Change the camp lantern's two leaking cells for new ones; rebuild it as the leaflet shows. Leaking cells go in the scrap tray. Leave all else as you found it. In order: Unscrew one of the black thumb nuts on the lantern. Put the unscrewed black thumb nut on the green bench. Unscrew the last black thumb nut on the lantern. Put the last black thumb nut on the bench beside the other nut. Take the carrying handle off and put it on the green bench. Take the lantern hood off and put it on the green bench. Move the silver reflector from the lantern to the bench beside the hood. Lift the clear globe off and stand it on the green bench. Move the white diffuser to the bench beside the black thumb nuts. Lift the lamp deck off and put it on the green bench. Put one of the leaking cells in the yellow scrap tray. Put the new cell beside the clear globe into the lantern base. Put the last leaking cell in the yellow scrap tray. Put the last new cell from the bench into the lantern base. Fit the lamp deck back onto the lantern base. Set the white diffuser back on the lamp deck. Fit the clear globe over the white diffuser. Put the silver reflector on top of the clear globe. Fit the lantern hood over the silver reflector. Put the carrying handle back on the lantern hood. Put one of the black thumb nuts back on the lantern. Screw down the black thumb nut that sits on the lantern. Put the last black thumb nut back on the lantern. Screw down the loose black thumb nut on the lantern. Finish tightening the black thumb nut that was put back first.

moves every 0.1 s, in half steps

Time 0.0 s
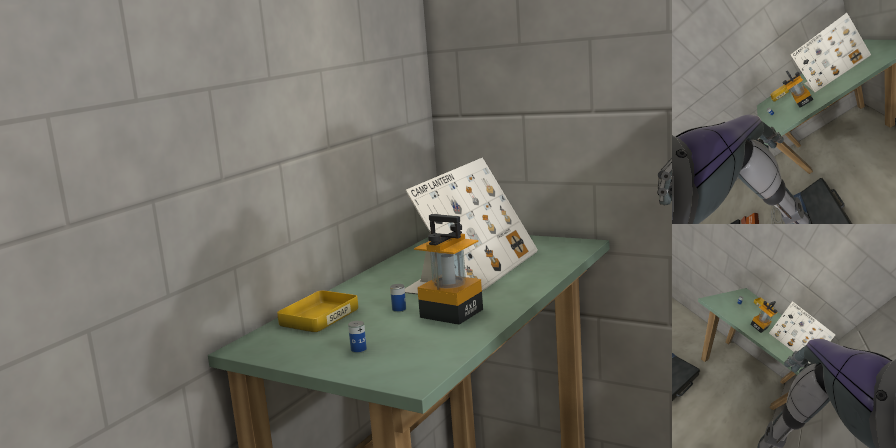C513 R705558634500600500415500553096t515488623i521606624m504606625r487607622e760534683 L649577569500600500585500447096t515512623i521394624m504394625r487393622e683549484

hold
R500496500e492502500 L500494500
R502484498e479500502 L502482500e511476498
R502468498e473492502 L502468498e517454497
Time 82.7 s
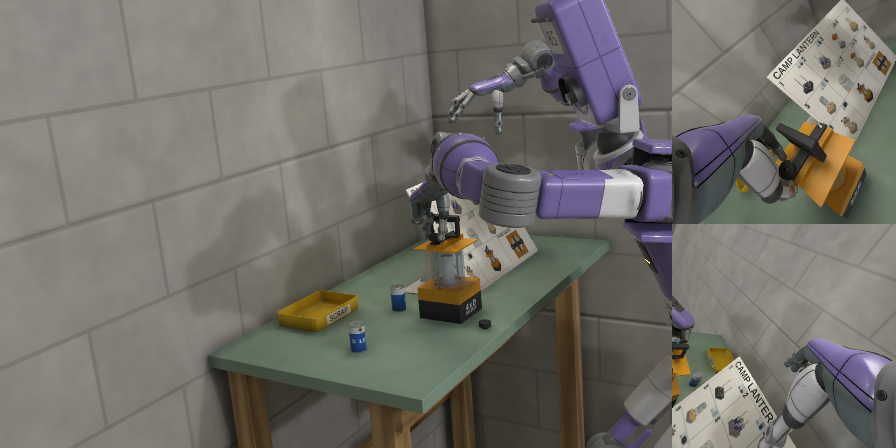C513 R583560742465594500406465501096t515488623i521606624m504606625r487607622e676570765 L545608667499600499540500408019t515477624i515429625m507457574r490460566e569569573

L500500502502564498500t501496500i500503500
L500500502502532498500t500491500i500509500e496510507
L500502500500500500500t500489500i500511500
L500500500500466500500t500499500i500504500
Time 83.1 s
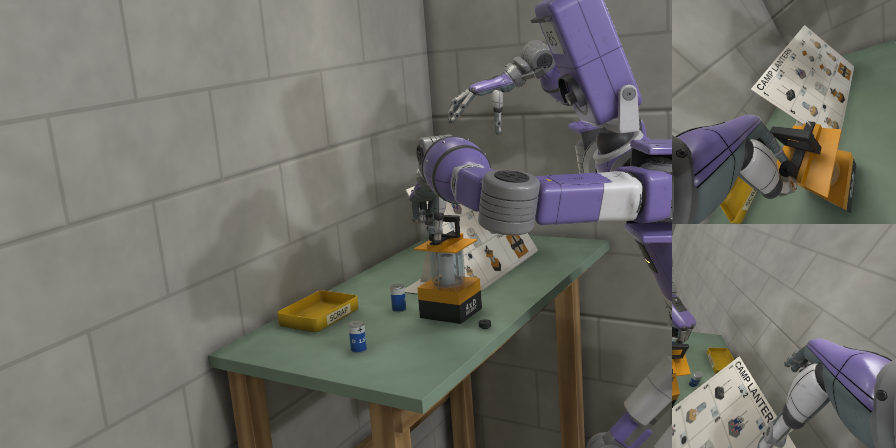C513 R583560742465594501406465501096t515488623i521606624m504606625r487607622e676570765 L545608667500600500526500403011t515472625i515436626m507457574r490460566e569572573

L500500500500438500500t501496498i501502498m500499499r500500499
L500500500500416500500t502491497i501507497m500500497r500500497
L500498500500404500500t502487496i501510496
L500496500500402500500i501510497m500500497r500500497e496454546
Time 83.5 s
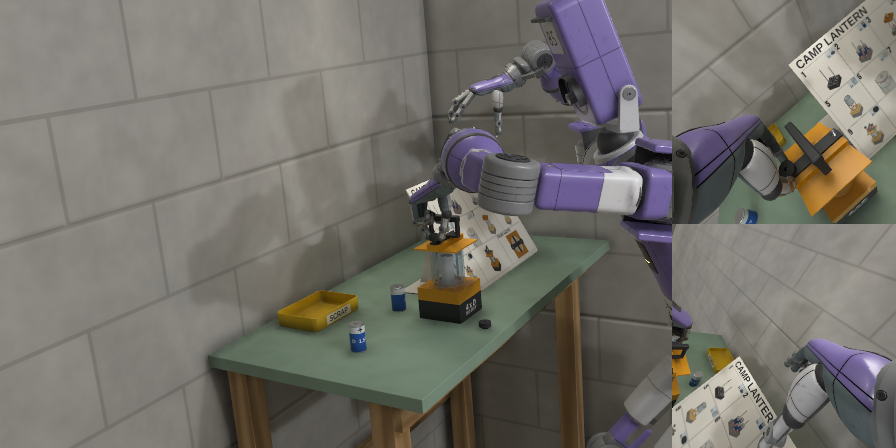C513 R583560742465594501406465501096t515488623i521606624m504606625r487607622e676570765 L545608667500600500578500437010t514471624i515436624m507457571r490460563e569565574

L500496500500400500500t503487497i502512497m500500497r500500497
L500496500500396500500m500500497r500500497e495458583
L500496502500398500500t502487497m500500497r500500497
L500496502500412502500m500500497r500499497
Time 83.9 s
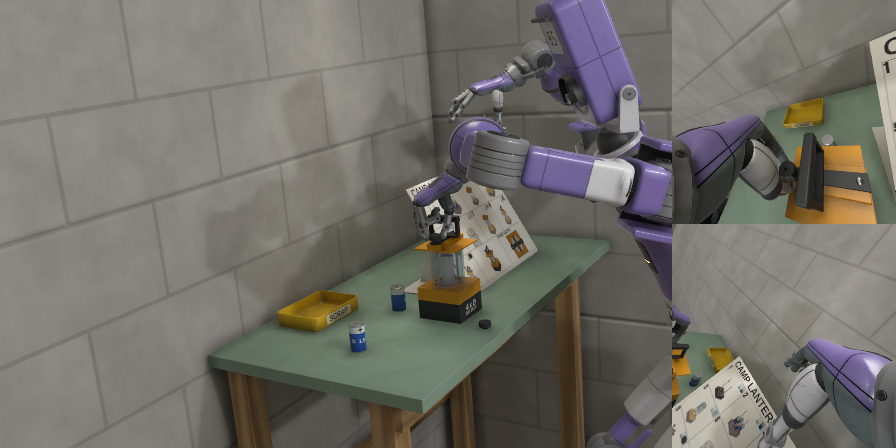C513 R583560742466594501406466501096t515488623i521606624m504606625r487607622e676570765 L545608667500600501600500506010t514471624i516437625m507456567r490460559e568557590

L500496500498436502500t502491498i501507498m500500499r500500499
L500496500498464500500t501498500i500502500m500500501r500500501
L500498500498494500500t501500500i500499500m500500502r500501502
L500498500500530500500t501501500i500499500e501496474
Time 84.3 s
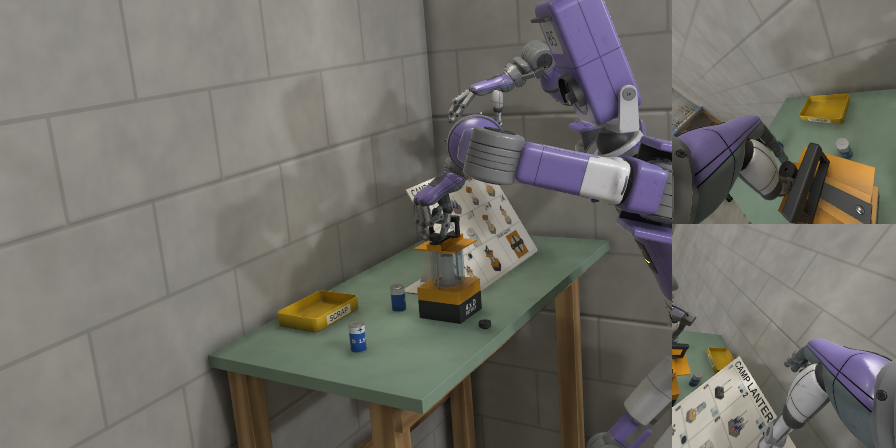C513 R583560742466594501406466501096t515488623i521606624m504606625r487607622e676570765 L545608667500600500596500527012t514473624i516435625m507457568r490460559e568556598

L500500500500560500500t501501500i500498500r500500501
L500500500500584500500t501502500i500497500
L500502500500598500500t500503500i500497500e504528413
L500502500500604500500
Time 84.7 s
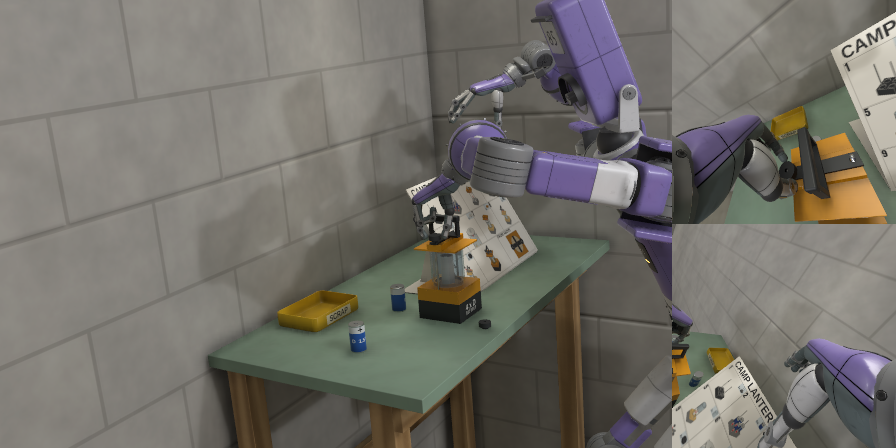C513 R583560742465594500406465501096t515488623i521606624m504606625r487607622e676570765 L545608667500600500592500462017t515476625i516432625m507456568r490460560e568559583

L502502500500604500500
L502500500500602500500i500499500m500500503r500500502
L500502500500598498500i499499500m500500504r500500504
L498502500502586498500i499498500m499500504r500500504e499534487
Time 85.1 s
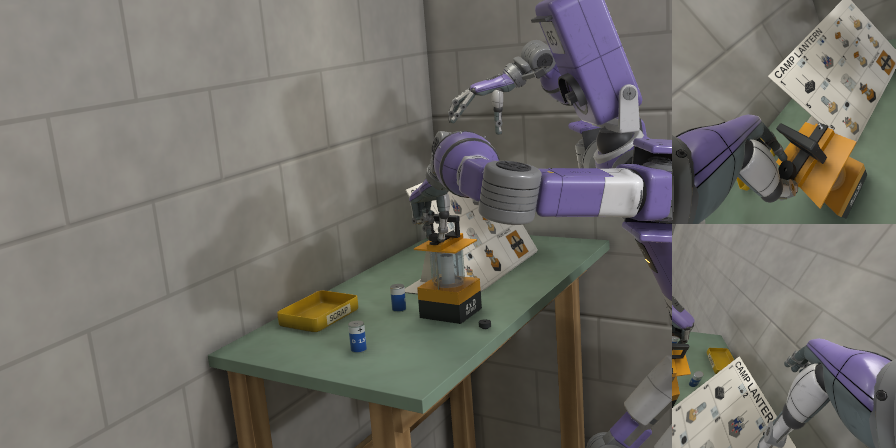C513 R583560742465594500406465501096t515488623i521606624m504606625r487607622e676570764 L545608667500600499543500410018t515477624i515431625m507457571r490460563e569568573

L498500500502566498500t500496500i499503500m499500503r500500504
L500498500502538500500t500490500i500509500r500500502
L502502500500510500500t500488500i501512500
L500500500500472500500t501496499i501503499
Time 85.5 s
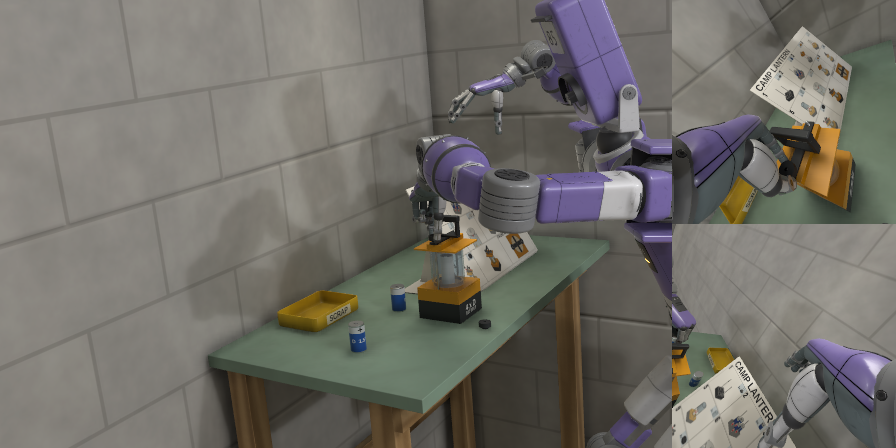C513 R583560742465594500406465501096t515488623i521606624m504606625r487607622e676570765 L545608667499600500524500403010t514471625i515435626m506457574r490460566e569572573

L500500500500442498500t501491497i501507497m500500498r500500497
L500500500500422498500t502486495i501512495m500500497
L500498500500408500500i501512496m500500497r500500497
L500498502500400500500t503486496i502514496m500500497r500500497e497452542
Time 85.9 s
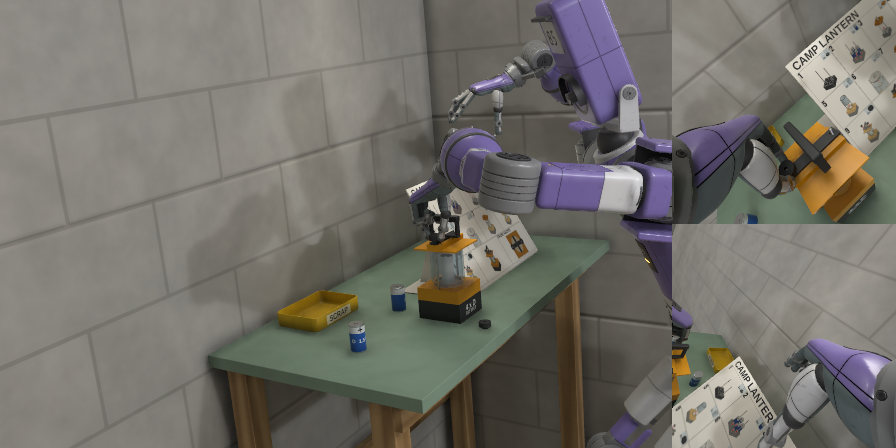C513 R583560742465594501406465501096t515488623i521606624m504606625r487607622e676570765 L545608667500600500575500434009t514470624i515436625m506456571r490460563e570564574

L500496502500398500500m500500497r500500497
L500496500500398500500m500500497r500500497e496458579
L500498500500400500500
L500496500500410502500t502485496i502513496m500500497r500499497
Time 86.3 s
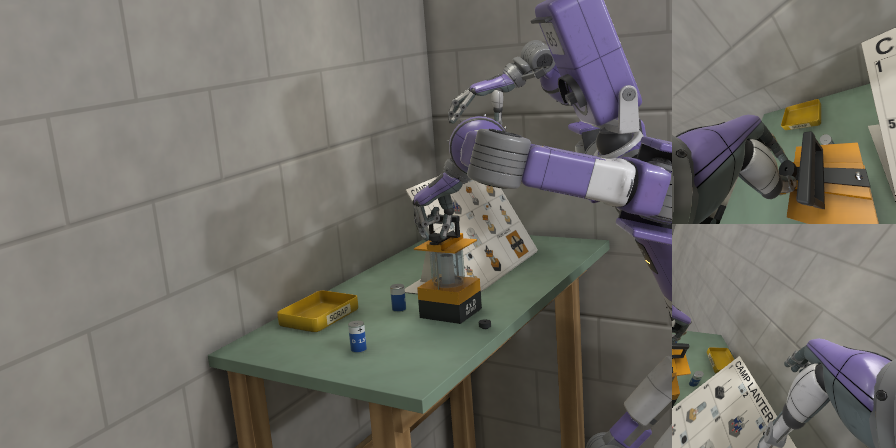C513 R583560742466594501406466501096t515488623i521606624m504606625r487607622e676570765 L545608667500600501600500503009t515471624i515436625m506456567r490460559e569556589

L500496500500428502500t501489497i501510497e501484572
L500498500500458500500t500496499i500503499m500500501r500500501
L500498500498488498500t501500500i500499500r500501502
L500498500498524498500t501501500i500499500
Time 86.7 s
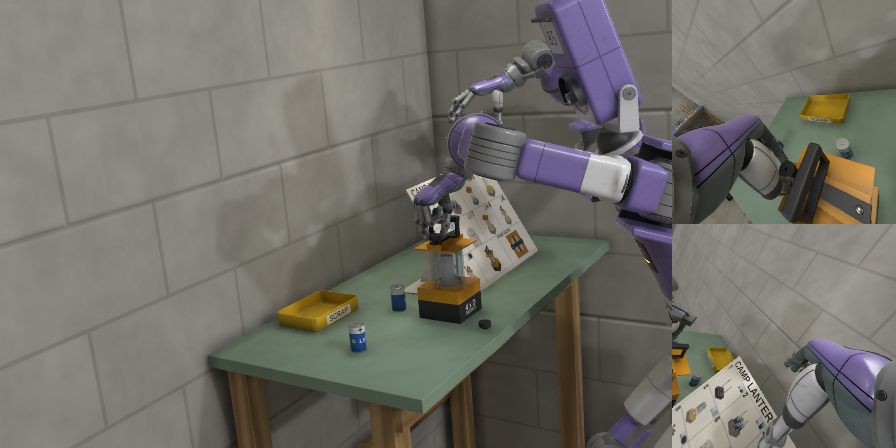C513 R583560742465594500406465501096t515488623i521606624m504606625r487607622e676570765 L545607667500600500597500525012t514472625i515434625m506457567r490460559e569555598

L500498500500554500500t501501500i500498500
L500500500500578500500t500502500i500498500e501512427
L500502500500596500500t500504500i500496500
L500502500500604500500i500498500
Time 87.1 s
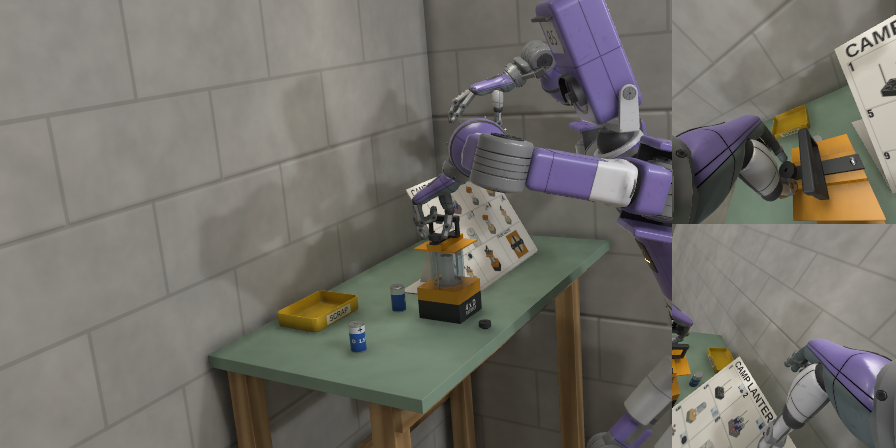C513 R583560742465594500406465501096t515488623i521606624m504606625r487607622e676570765 L545607667500600500593500464017t515476625i515431625m506456568r490460559e569558584

L500502500500604500500t500503500i500499500m500500501r500500501e507538426
L502502500500600498500t500501500i500499500m500500502r500500504
L502502500502600498500m500501503r500500505
L500502500502588500500m500501504r500500504
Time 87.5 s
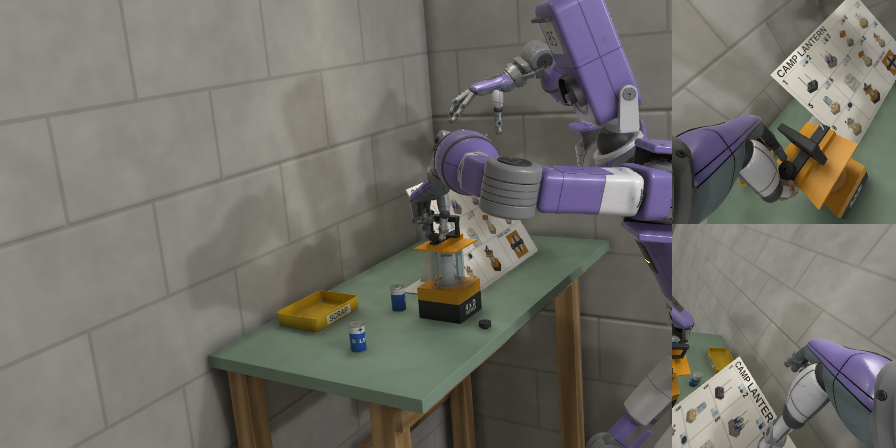C513 R583560742465594500406465501096t515488623i521606624m504606625r487607622e676570765 L545608667499600499545500411019t515477625i515430625m506457570r490460564e570566573

L498500500502572500500t500496500i499501500m500500505r500500503
L500500502502542498500t500491500i500507500
Lt500488500i500511500
L500500500500480500500t500499499i500505500e503484497
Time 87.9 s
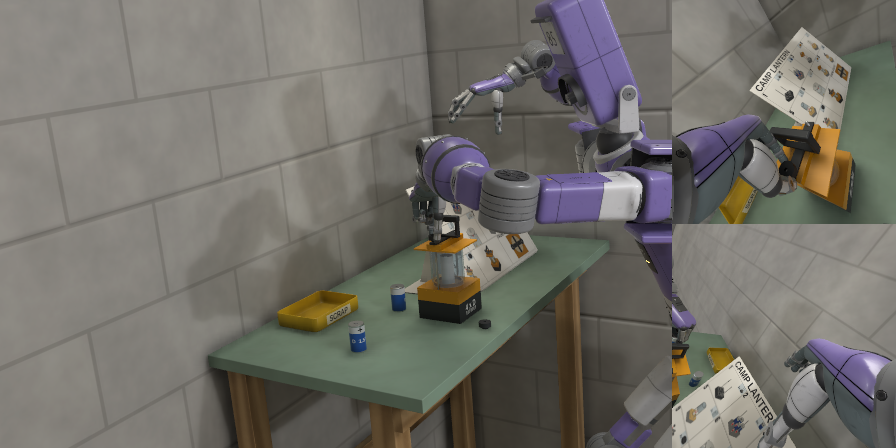C513 R583560742465594501406465501096t515488623i521606624m504606625r487607622e676570765 L545608667500600501522501402011t514472625i515436626m506457574r490460566e569572573

Re502496498 L500500500500448500500t501495498i501502499m500499499r500500499
L500500500500424498500t502489496i502507497m500500497r500500497
L500498500500408498500t502486496i501511496
L500498500500402500500i501511496m500500497r500500497
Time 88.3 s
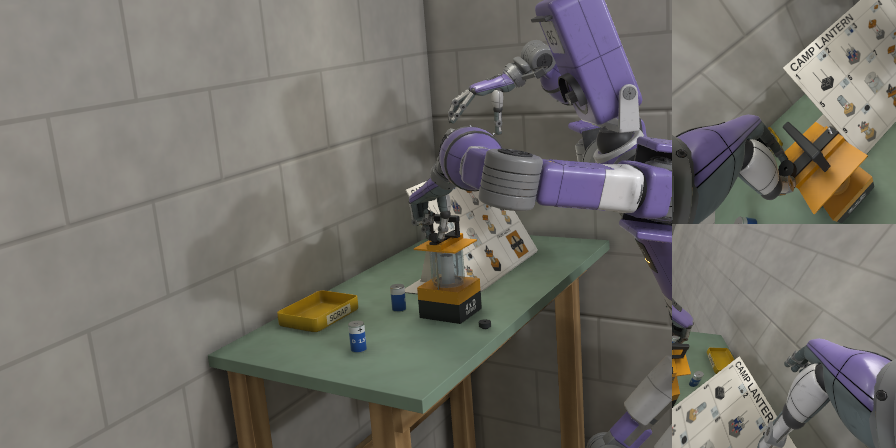C513 R583560742466594501406466501096t515488623i521606624m504606625r487607622e676569764 L545608667501600500573500432009t514471624i516435625m506457572r490460563e570563574

L500496500500400500500t502486496i501513496m500500497r500500497
L500496500500398500500m500500497r500500497
L500496500500398502500m500500497r500500497e497462589
L500496500498408502500t502486497m500500497r500499497
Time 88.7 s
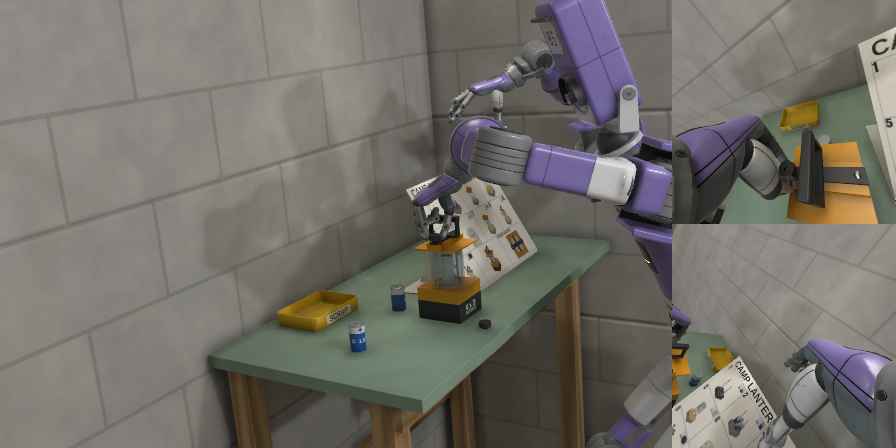C513 R583560742466594501406466501096t515488623i521606624m504606625r487607622e676570764 L545608667500600501600500500010t514471624i515436625m506456568r490460559e569555588

L500496500498426500500t502488497i502510497
L500498500500452500500t501495499i501504499m500500501r500500501
L500498500500478502500t500500499i500499500r500501502
Lt500501500
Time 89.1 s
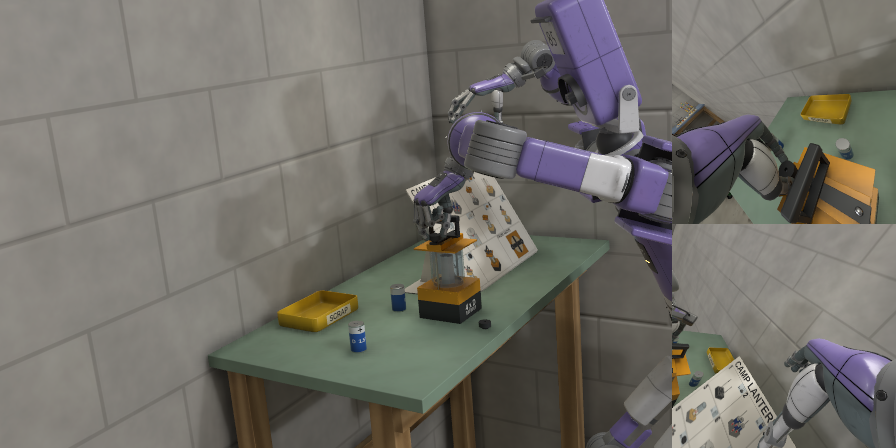C513 R583560742466594501406466501096t515488623i521606624m504606625r487607622e676570764 L545607667499600501596500529012t514473624i515434625m507457568r490460559e569554598

R500500500 L500498500t500501500i499498500
Lt501502500i500498500
Lt501503500i500497500
Li500498500
L500500500500508500500m500500502r500500502
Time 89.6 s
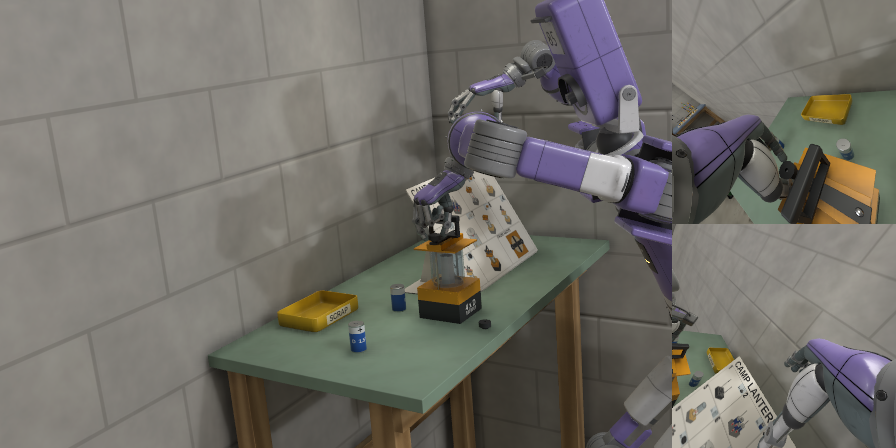C513 R582560742465594500406465501096t515488623i521606624m504606625r487607622e676570764 L545607667499600501596501529017t514476624i515431625m507456568r490460560e569553599

L500500500500534500500i500499500r500500504
L500502500500560500500t501501500i500499500m500499503r500500505e501502445
L500502498500584500500i500499500m500500502
L500500500500598500500t500501500m500500502
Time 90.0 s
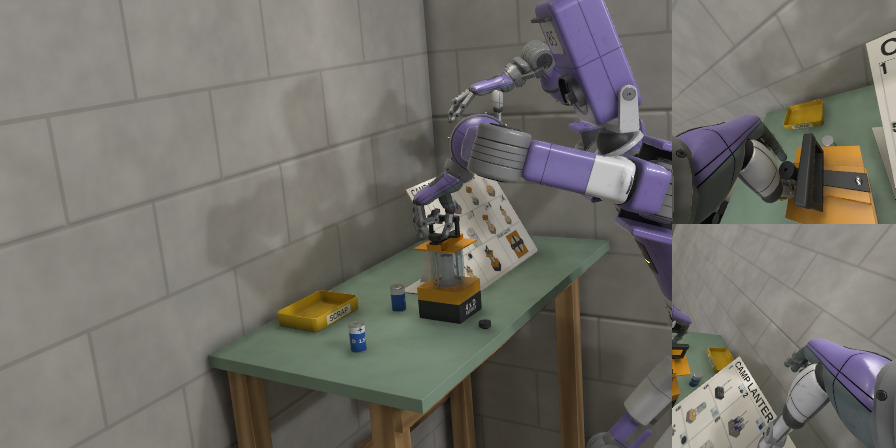C513 R583560742465594500406465501096t515488623i521606624m504606625r487607622e676570764 L545607667499600500599501488018t515476624i515430625m507456571r490460565e569555588

L500500500500604500500m500500502r500500501
L500500500500604500500m500500502e507538428
L500502500500600500500m500500502
L500500500500596498500
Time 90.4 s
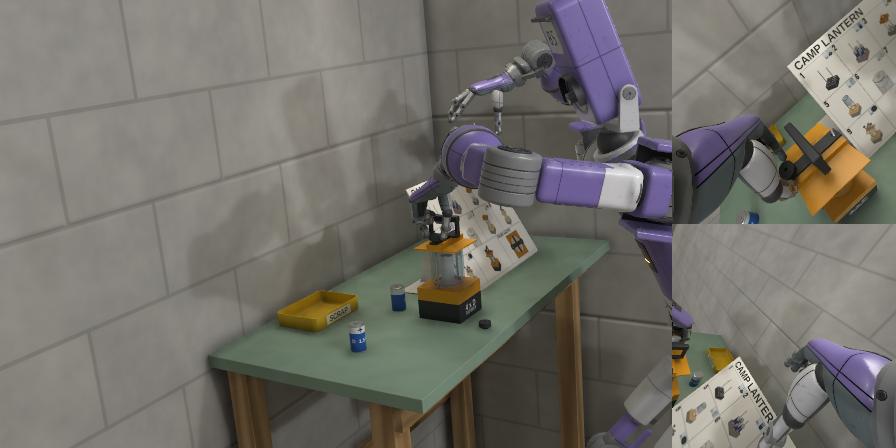C513 R582560742465594500406465501096t515488623i521606624m504606625r487607622e676569764 L545607667499600499571500429019t515477624i515430625m507456573r490460566e570563574

L500500500502584498500
L500500502502566500500t500497500i500502500
L500502500502538500500t500491500i500508500
L500500500500510498500t500489500i500511500
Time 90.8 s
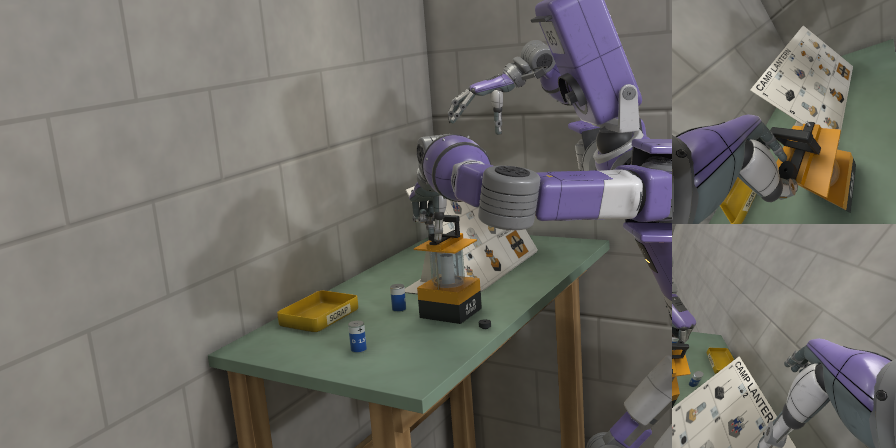C513 R582560742465594500406465501096t515488623i521606624m504606625r487607622e676569764 L545608667499600500520501402014t515474624i515432625m507456574r490460566e569571573

L500500500500472498500t500495500i500506500
L500500500500442500500t501497499i501502499m500500499e507464495
L500500500500420500500t502491497i502507497m500500497r500500497
L500498500500408500500t502488496i502511496
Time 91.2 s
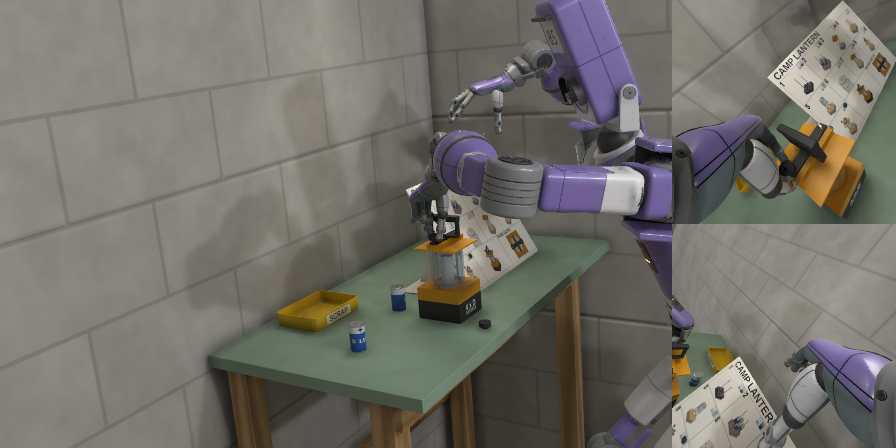C513 R583560742465594500406465501096t515488623i521606624m504606625r487607622e676569764 L545608667500600500555500416010t514471624i516435625m507456573r490460565e570564572

L500498500500402500500m500500497r500500497e501446543
L500496502500398500500t502486496i501514496m500500497r500500497
L500496500500398500500m500500497r500500497
L498496500500398500500m500500497r500500497e498466587
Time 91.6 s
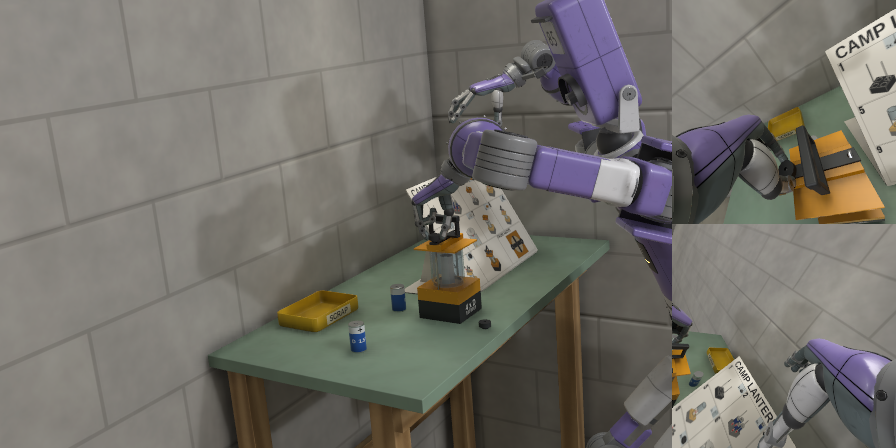C513 R583560742465594501406465501096t515488623i521606624m504606625r487607622e676570764 L545608667501600501597500475010t515471624i515436625m507456569r490460561e570555584

L498496500500410502500i502513496m500500497r500499497
L500496500500428502500t501489497i501509497r500500498
L500496500500456500500t500496499i500503499m500500501r500500501
L500498500498488500500t500501500i500499500m500500502
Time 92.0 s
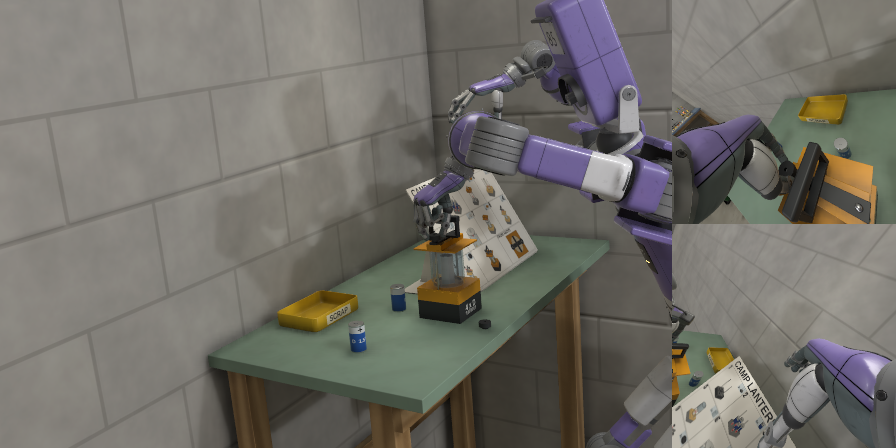C513 R582560742466594501406466501096t515488623i521606624m504606625r487607622e676570764 L545607667500600501596500527011t514472624i515436625m507456566r490460558e569552598

L500498500498524500500i500499500
L500498500500556500500t501501500i500498500e501502449
L500500498500580500500t500502500i500498500
L500502498500596500500t500503500i500497500
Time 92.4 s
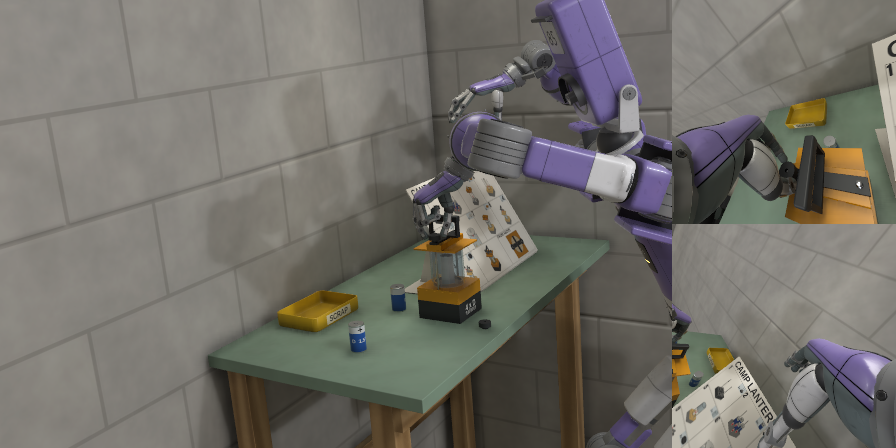C513 R583560742465594500406465501096t515488623i521606624m504606625r487607622e676570764 L545607667500600500600500493014t515474624i515433625m507456568r490460560e570553589

L502504500500604500500e504536413
L502502500500604500500t500502500m500500501r500500501
L502502500500600500500i500499500m500500503r500500504
L500502500502598498500i500499500m499500504r500500505
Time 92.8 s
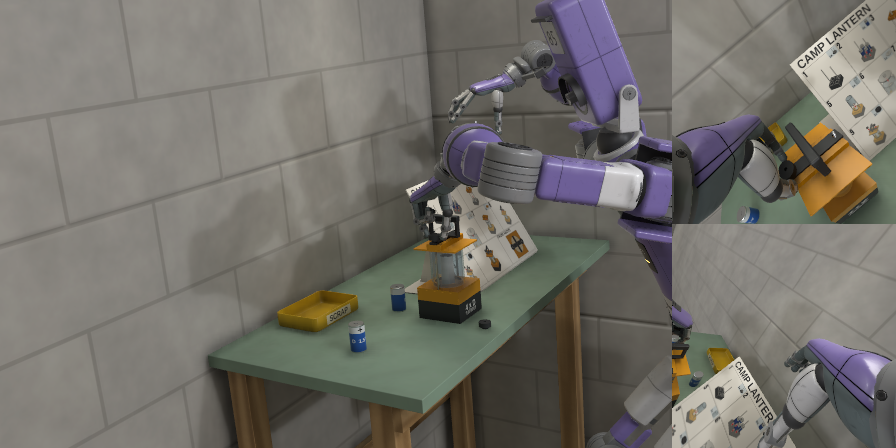C513 R583560742465594500406465501096t515488623i521606624m504606625r487607622e676570764 L545607667499600499567500425018t515476624i515431625m507456569r490460561e570562574

L498500500502588498500i500499500m499500504r500500504
L498500500502572500500t500497500i499501500m500500503r500500503
L502502502502544500500t501492500i500507500m500500502e495520505
Lt500488500i500511500
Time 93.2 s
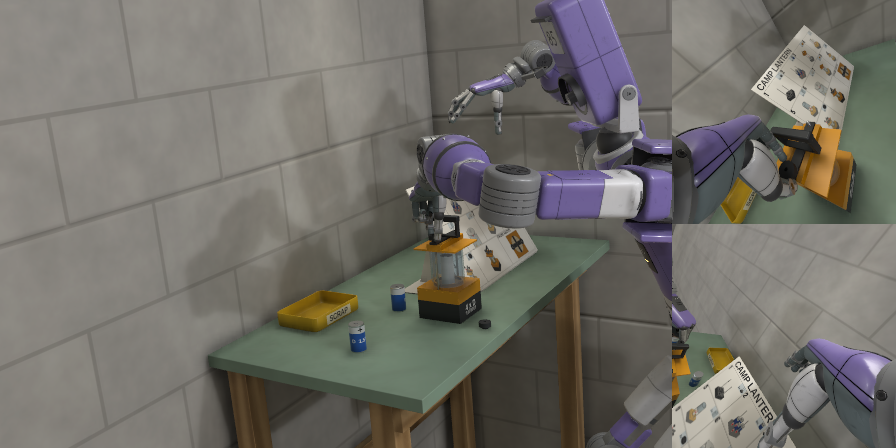C513 R582560742465594501406465501096t515488623i521606624m504606625r487607622e676570764 L545608667499600500522501402016t515475624i515431625m506457573r490460566e569569573

L500500500500478498500t500495500i500507500
L498500500500448498500t501496498i501501499r500500499
L500500500500426500500t502491497i502506497m500500497r500500497
L500498500500412500500t502487496i502511496
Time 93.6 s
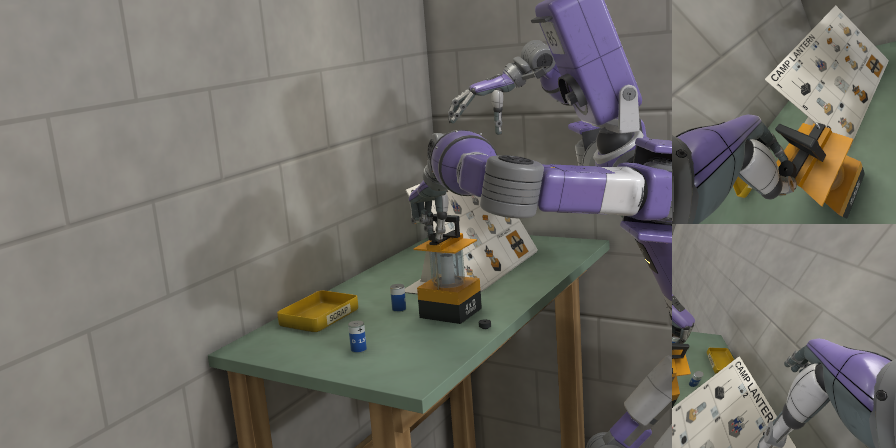C513 R583560742465594500406465501096t515488623i521606624m504606625r487607622e676570764 L545608667500600500551500414010t515471624i516435625m506456573r490460565e570564572

L500496500500404500500m500500497r500500497e502446537
L500496500500400500500t502486496i501513496m500500497r500500497
L500496500500398500500m500500497r500500497e496458575
L498496500500396500500m500500497r500500497
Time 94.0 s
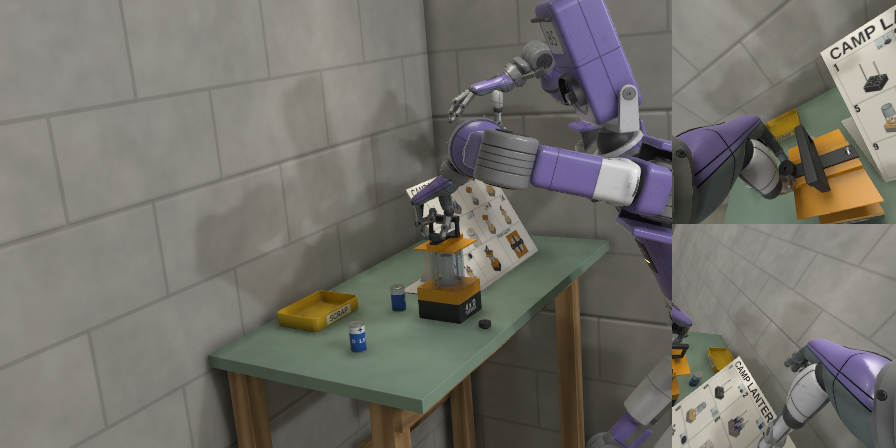C513 R582560742466594501406466501096t515488623i521606624m504606625r487607622e676570764 L545608667500600500596500470009t515470624i516435625m506456569r490460561e570554583

L498496500500408500500m500500497r500499497e501470584
L500496500500424502500t502488497i501511497
L500496500500450502500t501494499i501505499m500500499r500501500
L500496500500480500500t500501500i500499500m500500502r500501502
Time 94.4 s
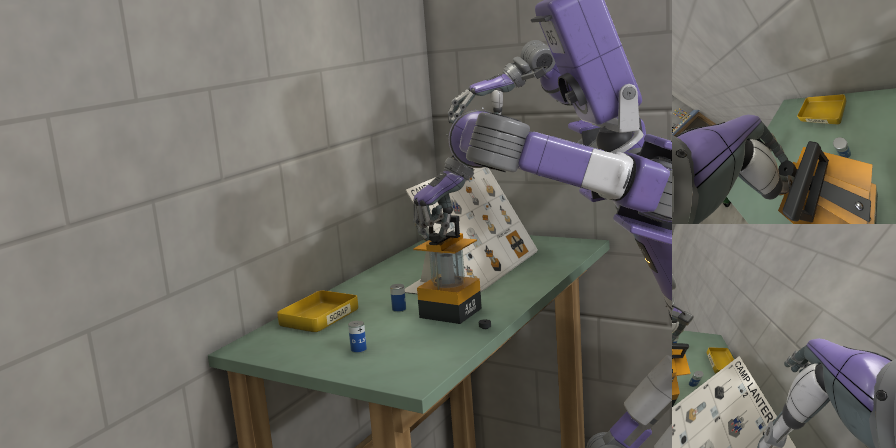C513 R582560742466594501406466501096t515488623i521606624m504606625r487607622e676569764 L545607667499600501597500526010t515471624i516436625m506456566r490459558e570551598

L500498500500514500500i500499500
L500498500498546500500t500501500i500498500
L500502500498574500500t500501500i500498500e500510431
L500502500500592500500t500503500i500497500
